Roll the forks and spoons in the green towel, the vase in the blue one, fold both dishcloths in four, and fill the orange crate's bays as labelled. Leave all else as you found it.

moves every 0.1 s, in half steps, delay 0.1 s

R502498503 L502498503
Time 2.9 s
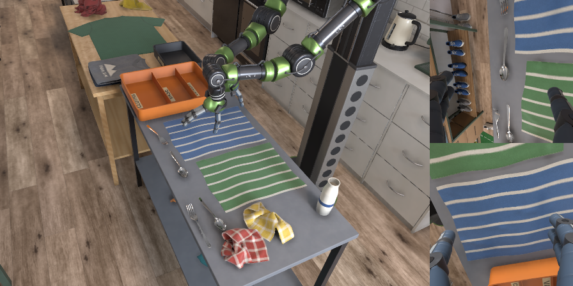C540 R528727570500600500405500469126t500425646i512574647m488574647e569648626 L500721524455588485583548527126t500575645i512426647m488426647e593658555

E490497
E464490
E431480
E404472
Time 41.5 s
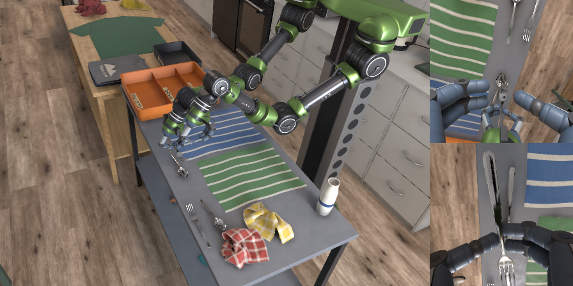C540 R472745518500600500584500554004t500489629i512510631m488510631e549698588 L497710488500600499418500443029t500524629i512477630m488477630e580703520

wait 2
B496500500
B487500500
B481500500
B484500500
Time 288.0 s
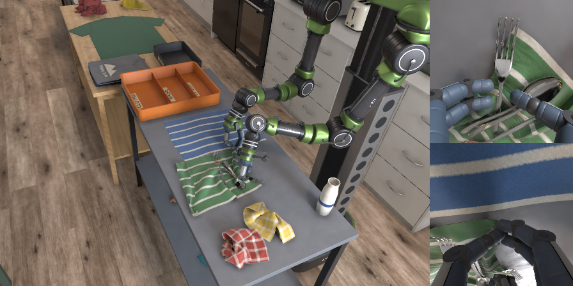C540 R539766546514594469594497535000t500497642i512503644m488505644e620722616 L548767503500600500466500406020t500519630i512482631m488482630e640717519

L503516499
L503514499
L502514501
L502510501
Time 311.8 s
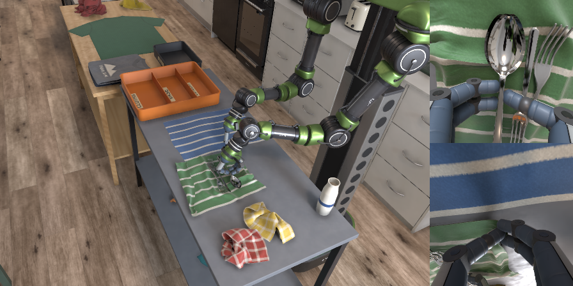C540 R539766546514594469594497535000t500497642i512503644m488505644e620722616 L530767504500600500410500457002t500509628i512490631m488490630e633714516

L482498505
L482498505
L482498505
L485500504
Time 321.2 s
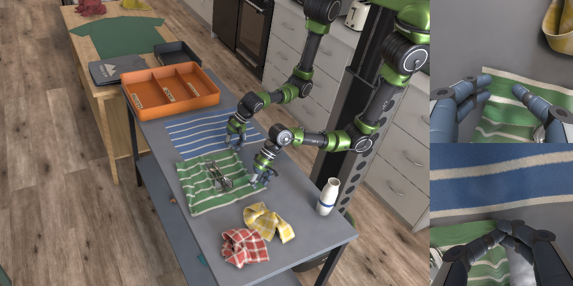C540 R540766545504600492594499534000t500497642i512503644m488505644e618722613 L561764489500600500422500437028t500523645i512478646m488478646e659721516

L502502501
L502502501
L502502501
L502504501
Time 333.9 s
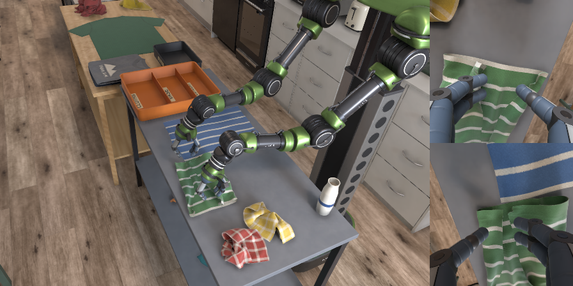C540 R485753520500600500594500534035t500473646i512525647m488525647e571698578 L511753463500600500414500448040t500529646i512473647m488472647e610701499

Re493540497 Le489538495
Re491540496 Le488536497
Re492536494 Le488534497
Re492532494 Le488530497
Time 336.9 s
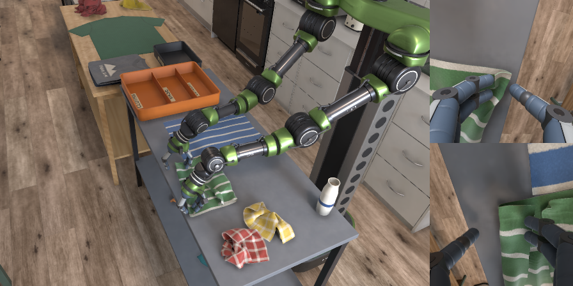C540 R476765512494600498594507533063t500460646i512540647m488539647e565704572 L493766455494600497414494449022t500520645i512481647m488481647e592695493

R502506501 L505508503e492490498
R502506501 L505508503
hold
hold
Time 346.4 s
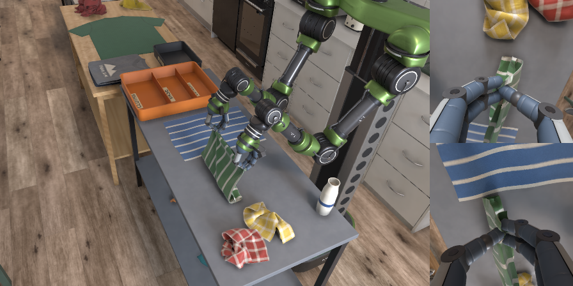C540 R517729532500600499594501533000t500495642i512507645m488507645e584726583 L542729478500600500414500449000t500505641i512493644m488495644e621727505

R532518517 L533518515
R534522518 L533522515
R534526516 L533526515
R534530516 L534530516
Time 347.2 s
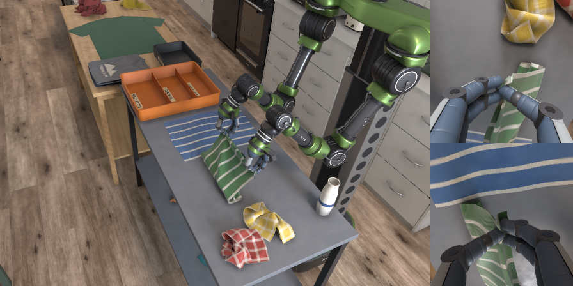C540 R528739538500600499594500533000t500495642i512507645m488507645e595733591 L553739483500600500414500449000t500505641i512493644m488495644e634734509

R530538516 L531538514
R527540513 L527542513
R524544511 L524544511
R520548509 L520548509
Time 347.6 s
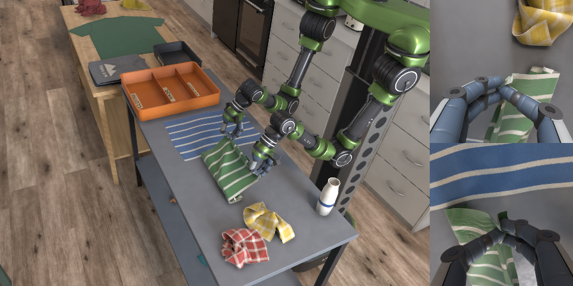C540 R533746540500600500594500533000t500495642i512507645m488507645e601736596 L558746485500600500414500449000t500505641i512493644m488495644e642737511

R515552509 L518550508
R514550509 L515550507
R512548508 L513548506
R509542504 L510544502
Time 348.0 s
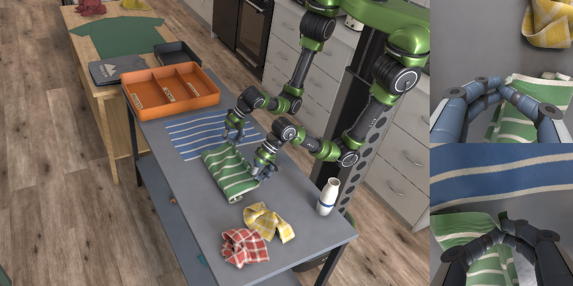C540 R536755541500600500594500533000t500495642i512507645m488507645e606738601 L561755487500600500414500449000t500505641i512493644m488495644e650739513

R505540503 L506538501
R502534501 L503534499
R501532503 L500532500
R499530502 L500532500
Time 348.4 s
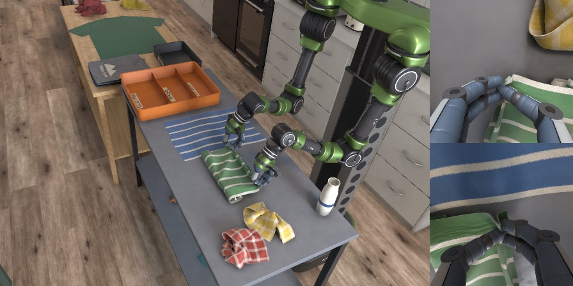C540 R536762541500600500594500533000t500495642i512507645m488507645e609739604 L562762487500600500414500449000t500505641i512493644m488495644e654740514

R499528502 L500528500
R500518500500500500500 L502520501
hold
hold
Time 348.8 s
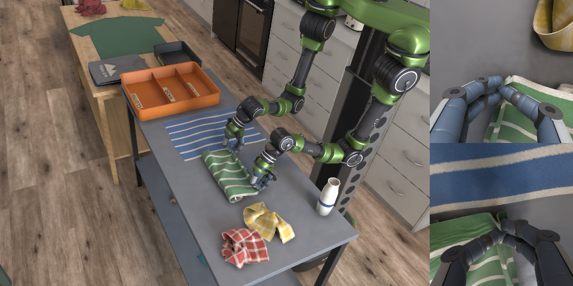C540 R536767541500600500594500533000t500495642i512507645m488507645e610740605 L562767487500600500414500449000t500505641i512493644m488495644e655741515

R501500503
hold
Lt500486492i500513494m500512494
Rt500511494i500489495m500489495 L504498502t500489495i500511496m500509496
R505498503t500499500i500499499m500499499 L506498501t500491496i500509497m500508497
R507496503t500491504i500506502m500506502 L508498502t500495498i500506498m500504498
R509496504t500488504i500509502m500509502 L507496503t500504502i500497501m500496501
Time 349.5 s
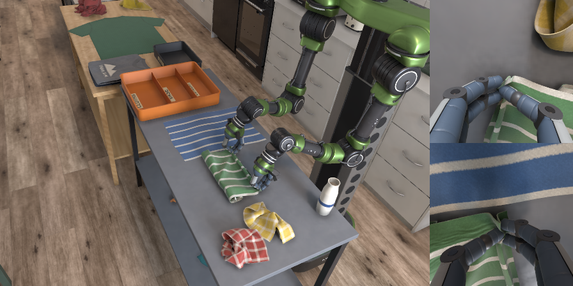C540 R536767541500600500594500533000t500494642i512507645m488507645e611740605 L562767487500600500414500449000t500506642i512493645m488495644e656741515

R506498505t500486504i500510502m500511502 L507496503t500511504i500491502m500489502
R507498503t500493501i500506501m500506501 L506498505m500490502
R507498503t500495500i500505500m500505500 L507498503t500513502i500489501m500489501
R507498503 L507498503t500505500i500495500m500496500
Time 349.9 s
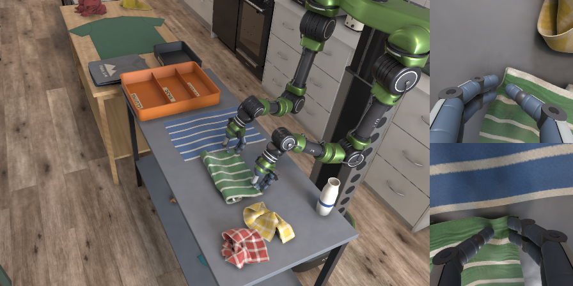C540 R537766542500600500594500533019t500481646i512517647m488517647e611740606 L563766487500600500414500449012t500515645i512486646m488486646e657741515

R507496503t500496500i500505500m500505500 L507496503t500507500i500493500m500493500
R507492503 L507492503t500503500i500496500m500496500
R507486503t500489500i500511500m500511500 L507488503t500511500i500489500m500488500
R505482503i500510500m500510500 L505482503t500510500i500489500m500489500
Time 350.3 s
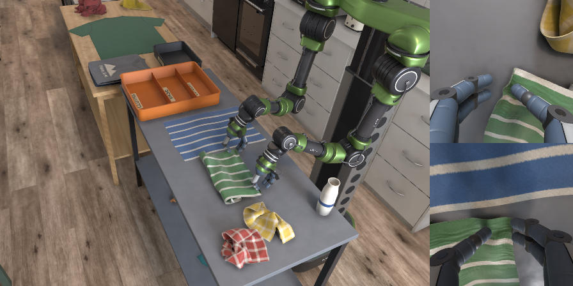C540 R538766543500600500594500533028t500477646i512522647m488522647e612740606 L564766488500600500414500449027t500523646i512479647m488479646e658741515

R504480502 L505478503
R502476501 L503476503i500496500m500496500
R500474500 L499474502
R499472497t500497500i500504500m500503500 L495472502t500504500i500496500m500496500
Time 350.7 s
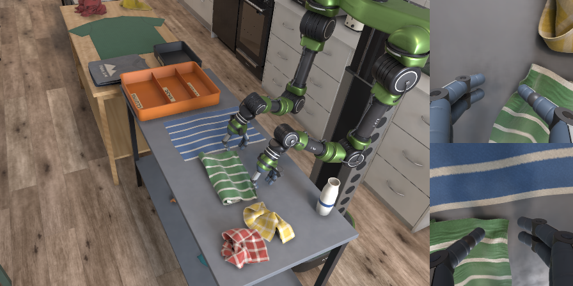C540 R539762543500600500594500533046t500468646i512531647m488531647e611740606 L565762488500600500414500449046t500532646i512469647m488469646e657741515

R493472492498498499500t500489500i500512500m500511500 L488470501502500501500t500512500i500488500m500488500
R488470488t500482500i500518500m500518500 L479470502502502501500t500518500i500482500m500483500
R482468483496498498500 L472470503504502502500t500514500
R479468479496498498500 L468468503504502502500
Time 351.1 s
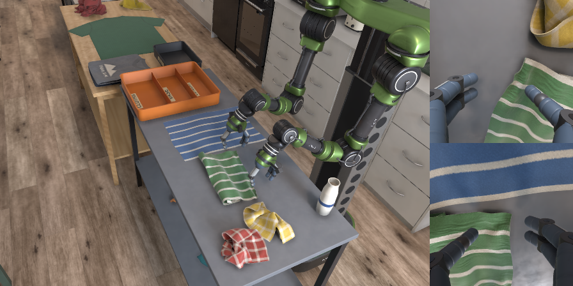C540 R537757541500600499594500534071t500455646i512543647m488543647e609739603 L562757488500600501414500449072t500545646i512456647m488457647e653740514

R477466478496498498500 L466468502504502502500
R477468478496498498500 L466466502504504502500i500499500
R476468476496496498500 L464470501504504502500m500499500
R476474476496496498500 L462472502504504502500
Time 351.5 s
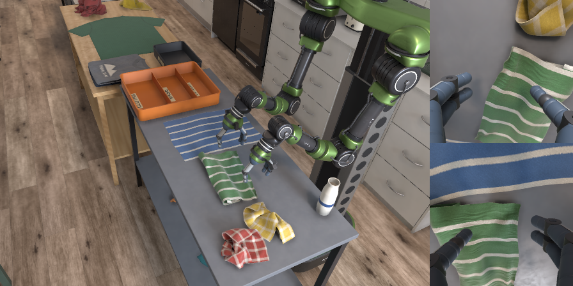C540 R533752537502600497594500535082t500450646i512549647m488549647e604737599 L556751489499600503413501451081t500549646i512451647m488452646e646738513

R473480472 L457480502504502502500
R471486467496498500500 L454486503503502503500
R468492463496498500500 L453492502503502503500
R468496463496498498500 L448496502
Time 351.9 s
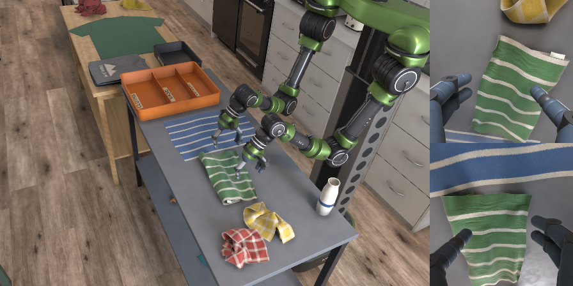C540 R528748531503600495593500537082t500450646i512549647m488549647e598735594 L548748489498600505412501452081t500549646i512451647m488451646e638736511

R467496463496496498500 L448498502502502501500
R467498463 L448498502502504501500
R467498463497496501500 L448498502503504503500
R468498463497498501500 L451498501
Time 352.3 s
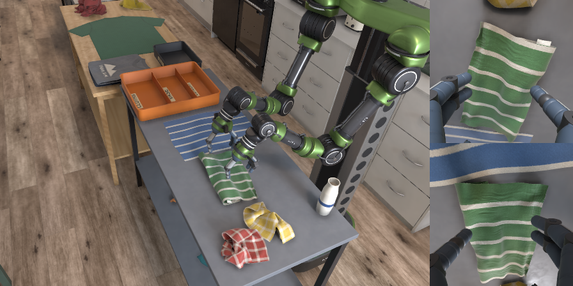C540 R521748524504600493592499539082t500450646i512549647m488549647e593731589 L538748489498600507411501454081t500549646i512451647m488451646e631733510

R479498475 L466498502
hold
hold
hold
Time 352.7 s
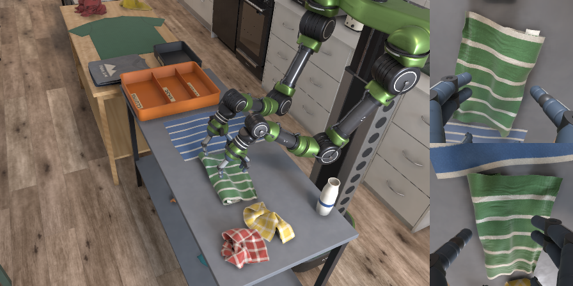C540 R518748520504600493592499539082t500450646i512549647m488549647e589729585 L532748489497600508411501454081t500549646i512451647m488451646e626730509

hold
hold
R495510496t500497500i500503500m500503500 L494510499t500504500i500497500m500496500
R489522490 L486522498
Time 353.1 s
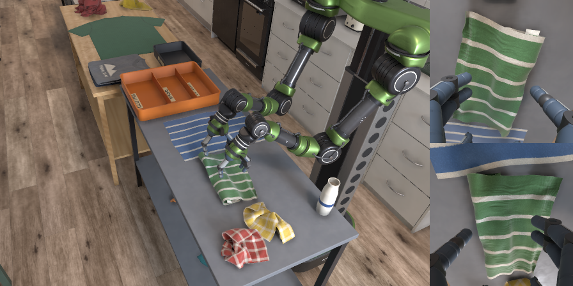C540 R518748520504600492592500539082t500450646i512549647m488549647e589729585 L532748489496600508411500454081t500550646i512451647m488451646e626731509

R484530486 L478530499i500497500m500497500
R484530486 L478532499
R485530489 L480530500
R487530490 L483530499
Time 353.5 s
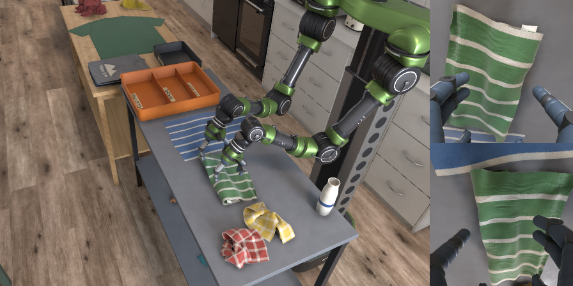C540 R515754518504600493592499539088t500447646i512551647m488552647e588728585 L528754489497600508411501454088t500553646i512448647m488448647e625730509

R490528493 L489528499
R495528496 L494528499
R498526499 L497528501
R502526501 L500528500
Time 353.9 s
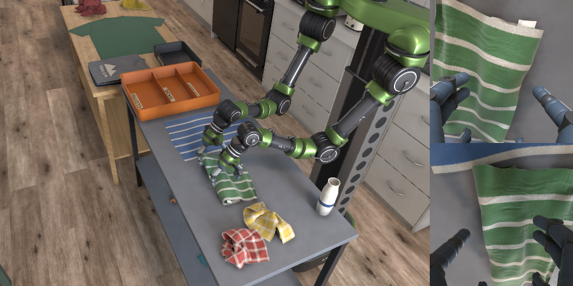C540 R513759516504600493592499539088t500447646i512552647m488552647e588728584 L526759488497600508411500454088t500553646i512448647m488448647e624730509

R502524501 L502526501
R502524501 L502522501
R502520501 L502520501
R502518501 L502516501
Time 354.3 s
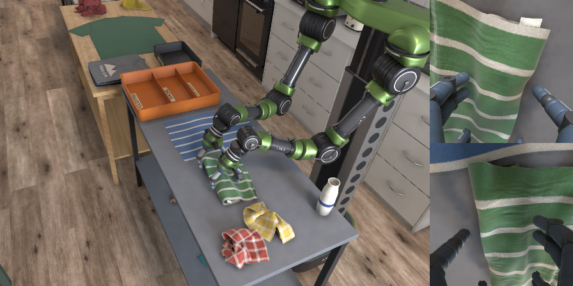C540 R513764516504600492592500539088t500447646i512552647m488552647e588728585 L526764488497600508411500454088t500553646i512448647m488448647e626730509

R502514501 L502512501
R502512501 L502510501
R502510501 L502510501
R502510501 L502510501
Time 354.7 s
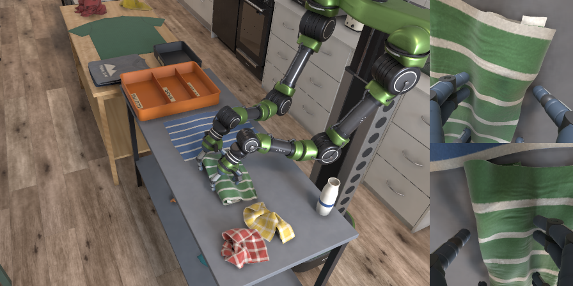C540 R513766516504600492592500539088t500447646i512552647m488552647e589729585 L526766488496600508411500454088t500553646i512448647m488448647e626731509

L502508501
hold
hold
hold
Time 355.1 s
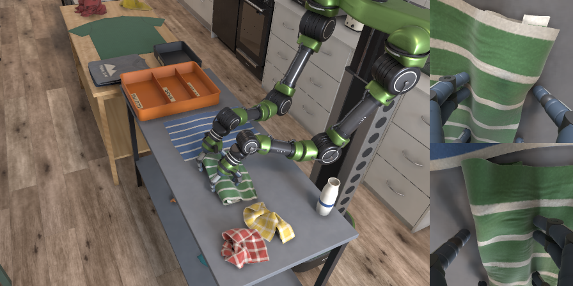C540 R513768516504600492592500539088t500447646i512552647m488552647e589729586 L526768488496600508411500454088t500553646i512448647m488448647e627731509

R503498503t500502500i500498500m500498500 L504498502t500497500i500502500m500502500
Rt500505500i500496500m500496500 L505498503t500494500i500504500m500505500
R505498504t500502500i500497500m500498500 L507498503t500497500i500503500m500503500
R505498503t500504500i500496500m500496500 Lt500496500i500503500m500504500
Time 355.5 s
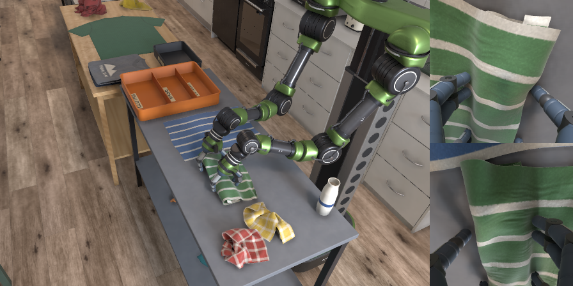C540 R513768516504600492592500539083t500450646i512549647m488549647e589729586 L526768488496600508411500454082t500550646i512450647m488451647e627731509

R507498503t500504500i500495500m500496500 L505498504t500487499i500511500m500511500
R507500503m500496500 L505498504t500495500i500505500m500505500
R507500503t500504500i500495500m500496500 L507498503t500496500i500505500m500504500
Rt500504500i500495500m500496500 L507498503t500491499i500507499m500507499
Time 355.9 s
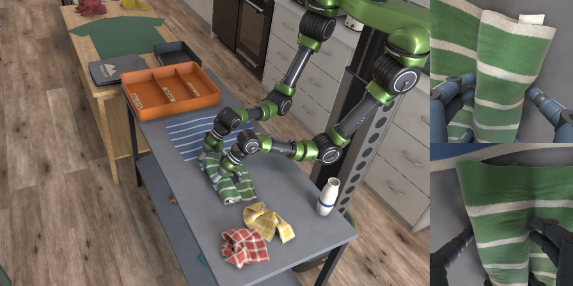C540 R514768517504600492592500539075t500454646i512545647m488546647e590729586 L527768489496600508411500454068t500542645i512457647m488458647e627731510

R505498503t500504500i500495500m500495500 Lt500479496i500515498m500516498
R505498503t500504500i500495500m500495500 L505498503t500470492i500522496m500523496
R507498503t500505500i500495500m500495500 L505498503t500473492i500521496m500523496
Rt500505500i500495500m500495500 L507498503t500484495
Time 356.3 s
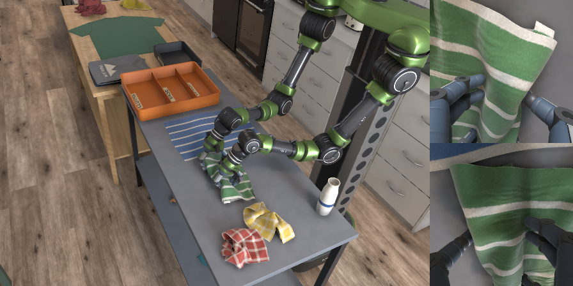C540 R515768517504600492592500539065t500458646i512539647m488541647e590730587 L528768489496600508411500454030t500521641i512474644m488473644e628732510

R507498503t500505500i500495500m500495500 Lt500498501i500505500m500505500
Rt500505500i500495500m500495500 L505500503t500510505i500496502m500495502
R505500503t500505500i500495500m500495500 L505502503t500517506i500491503m500489503
R505500503t500505500i500495500m500495500 L505500503t500513505i500494503m500492503
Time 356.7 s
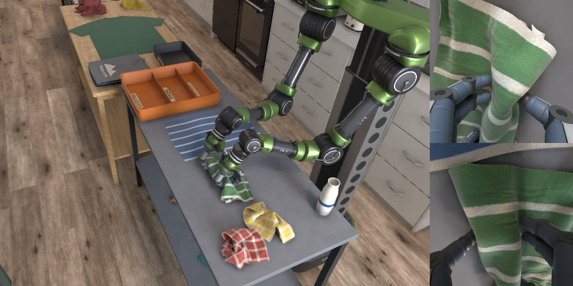C540 R516768517504600492592500539053t500464646i512534647m488535647e591730587 L529767490496600508411500454025t500519642i512477645m488478644e629732510

R506498505t500506500i500495500m500494500 L507498503t500507502m500495502
Rt500504499i500497499m500497499 L507498503m500499501
R505498503t500514496i500489497m500489497
Rt500523492i500482495m500482495 Lm500501500
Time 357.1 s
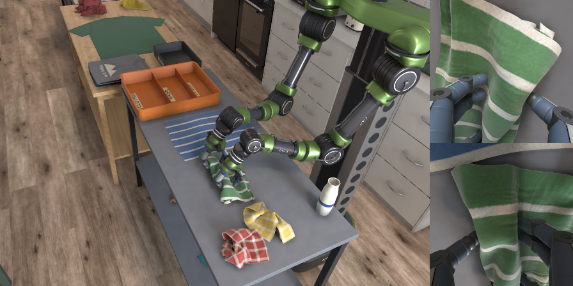C540 R516768518504600492592500539043t500470645i512529646m488529646e592731588 L530768490496600508411500454041t500529645i512473647m488471647e630732510

Rt500525491i500480495m500481495 Lt500496500i500505500m500505500
Rt500521492i500482495m500483495 Lt500495500i500506500m500506500
Rt500515495i500485496m500486497 Lt500495500i500506500
Rt500514495i500486496m500487497 Lt500495500i500506500m500506500
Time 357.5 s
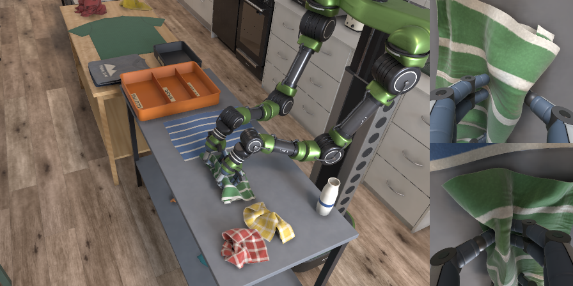C540 R517767518504600492592500539010t500488640i512514643m488515643e592731588 L530767490496600508411500454034t500527646i512476647m488476647e630733510

Rt500514494i500487496m500487496 Lt500495500i500506500m500506500
Rt500516493i500486495m500486495 Lt500497500i500507500m500506500
Ri500486495m500485495 Lt500499499i500502499m500506499
Ri500486495 Lm500506499
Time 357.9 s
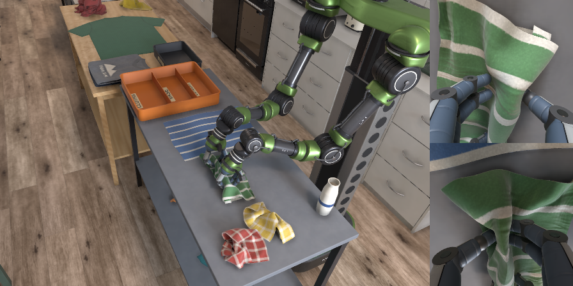C540 R517767518503600492592500539006t500490640i512511643m488514644e592731588 L530767490496600508411500454029t500526646i512478648m488481647e630732510

Rt500514494i500487495m500485495 Li500501499m500506500
Ri500486495
Rt500515493 Lt500499500m500506500
Rm500485494 Lt500496499i500504499m500505498
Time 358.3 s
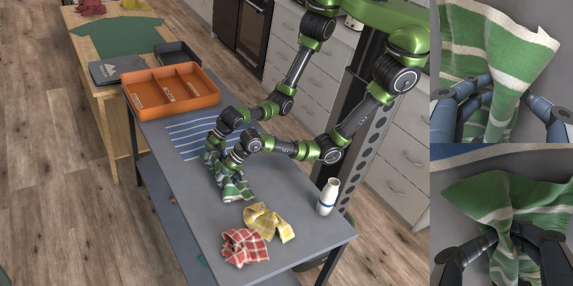C540 R517767518504600492592500539005t500490641i512511644m488513645e592731588 L530767490496600508411500454028t500526645i512479647m488484648e630732510

Lt500485496i500511497m500512495
Rm500484494 Lt500476490i500518493m500519491
Lt500474489i500520492m500521491
Rt500515493i500486494
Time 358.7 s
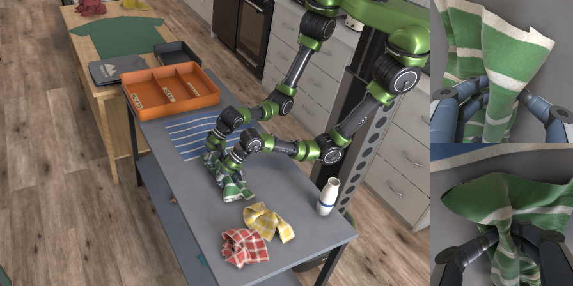C540 R517767518504600492592500539004t500491641i512510644m488513645e592731588 L529767490496600508411500454018t500521643i512482646m488488646e629732510

Rt500515493 Lt500483494i500515495m500516493
Rm500483493 Lt500488497i500511497m500513495
Lt500492498i500507498m500510496
Lt500495499i500504499m500507498
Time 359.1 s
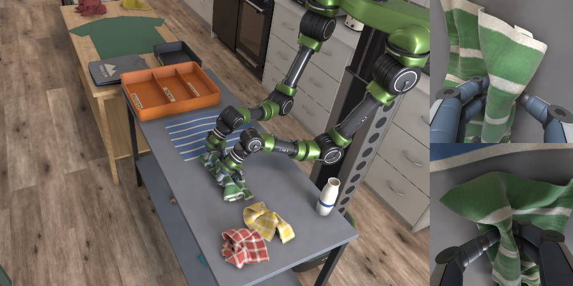C540 R516767518504600492592500539004t500491641i512510644m488513645e592731588 L529767490496600507411500454011t500517643i512487644m488491645e629732510

Lt500498500i500501500m500504499
Ri500485494 Lt500500501i500499501m500502500
hold
hold
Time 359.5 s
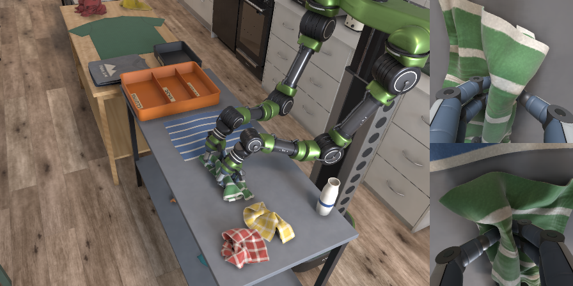C540 R516767518504600492592500539004t500491641i512510644m488513645e592731588 L530767490496600507411500454013t500519644i512487645m488490646e630732510

Rt500516492 Lt500497500i500501500m500504499
Lt500496499i500502500
Lt500495499i500503500m500505499
R500500500 Lt500494498i500503499m500506498
R500496500 L502498501t500493498i500504499m500507498
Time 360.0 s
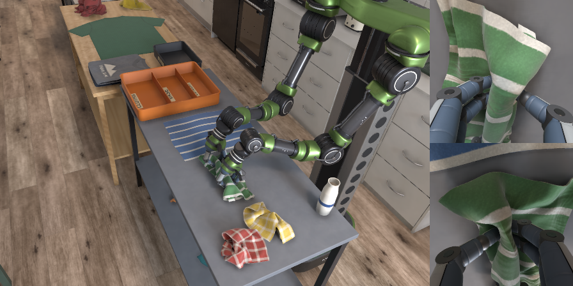C540 R517767518504600492592500539004t500491641i512510644m488513645e592731588 L529767490496600508411500454013t500519644i512487645m488491646e630732510

R500490500 L502494501t500497500i500501500m500504499
R502484501 L502488501
R502482501 L502484501i500501500
R502480501m500483492 L502480501t500496499i500502500m500505499
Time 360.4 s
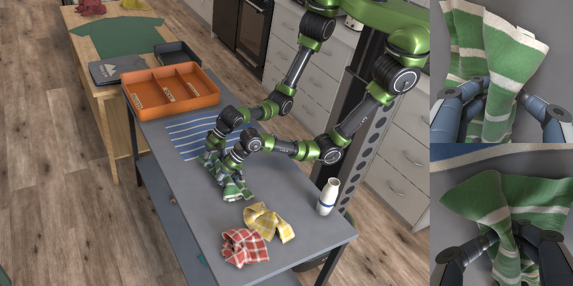C540 R516766518504600493592500539004t500491641i512510644m488513646e592731587 L530766490497600508411500454012t500519645i512487645m488491646e629732510

R502480501 L502480501t500495498i500503499m500506498
R501480503 L502482501t500494498i500504499
R501482503 L502482501t500493498i500505499m500507498
R501482503498500499500t500516492 L502482501t500492497m500508497
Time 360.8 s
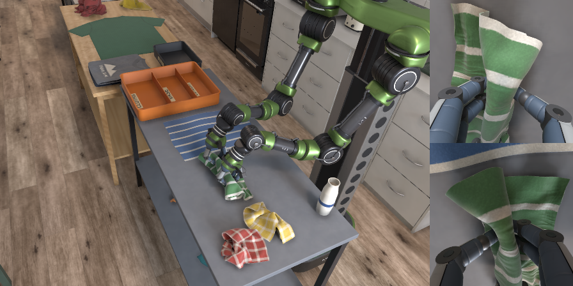C540 R516763518503600492592500539003t500491641i512510644m488513646e591730587 L530763490496600508411500454011t500518645i512488645m488492646e629732510

R502482501 L502482501t500491497i500505498
R502482501 L502482501t500490496i500506497m500509496
R502482501 L502482501t500489496i500507497m500510496
R502486501
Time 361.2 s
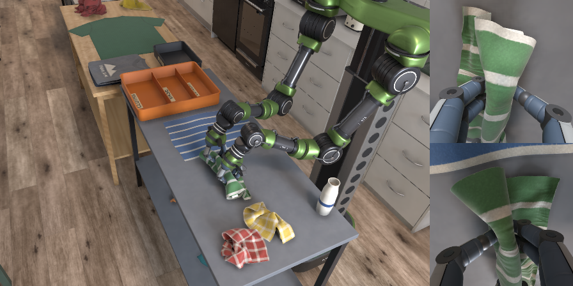C540 R516760518504600492592500539003t500491641i512510644m488513646e591730587 L530760490496600508411500454010t500518644i512489645m488492646e628732510

Lt500488495i500508497m500511495
Lt500487495m500512495
Lt500486495i500509497
Lt500486494i500509496m500513494
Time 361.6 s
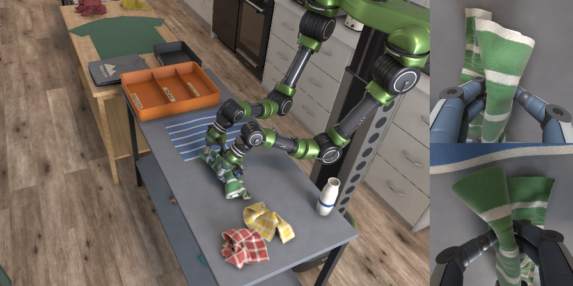C540 R516759518504600492592500539003t500491641i512510644m488513646e590730586 L530759490496600508411500454010t500517644i512489645m488492646e628731510

Lt500485494i500510496
Lt500484493m500513494
Ri500485493 Lt500483493i500510496m500514494
Lt500482492i500511495m500515493
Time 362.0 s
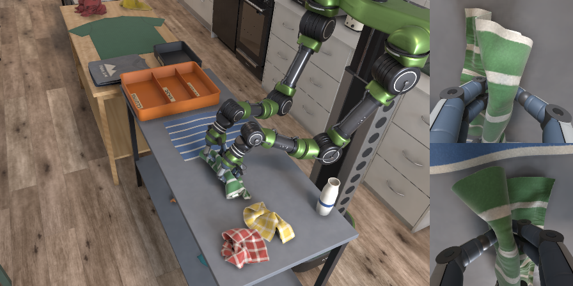C540 R516759518504600492592500539003t500491641i512510644m488513646e590730586 L530759490497600508411500454009t500518644i512490645m488493646e628731510

Lt500481492
L501496503t500481491i500512495m500516492
Lt500480491
Lt500479490i500513494m500517492
